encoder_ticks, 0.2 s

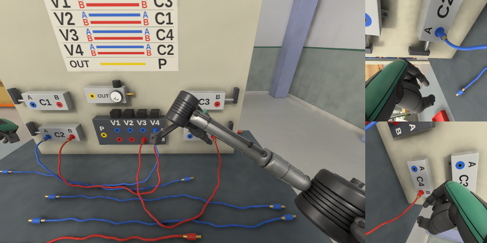R joints 74 15 -60 94 13 -109 22, 574 -83 209, 14 -60 -79, 98 21 2, 11, tips 15 29 124, 15 65 126, 6 44 74, -10 40 66, -22 39 59. L joints 87 64 -78 51 56 -46 -14, 610 682 162, 1 61 -79, -100 -1 -2, 11, tips 15 -29 124, 15 -65 125, 7 -44 75, -10 -40 66, -21 -39 59. Torso joints 269. Base. Head 0 22. Camera 138 -2 501, 89 0 -46, 0 -100 0
2887,2217,1370,3119,2195,809,2295,11,15,29,124,15,65,126,6,44,74,-10,40,66,-22,39,59,3036,2777,1162,2631,2682,1526,1894,11,15,-29,124,15,-65,125,7,-44,75,-10,-40,66,-21,-39,59,269,0,0,2048,2050,2298

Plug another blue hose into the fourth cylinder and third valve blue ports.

2885,2223,1373,3125,2197,809,2295,11,15,29,124,15,65,126,6,44,74,-10,40,66,-21,39,59,3037,2782,1161,2646,2676,1519,1903,11,15,-28,125,15,-65,125,7,-44,75,-10,-41,66,-21,-39,59,269,3,39,2049,2050,2298
